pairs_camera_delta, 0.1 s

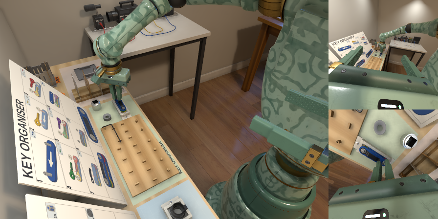R -183 -51 825, -2 72 69, -97 -17 15, 10. L 176 1 326, -67 -46 58, 74 -36 57, 110. Base. Camera 577, 1 -73 -69

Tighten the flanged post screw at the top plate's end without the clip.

R: position x=+0 y=+0 z=+0 rotation rx=+0.0 ry=-1.4 rz=-1.4 | L: position x=+0 y=+0 z=+0 | base forward=+0 left=+0 turn_left=+0.0
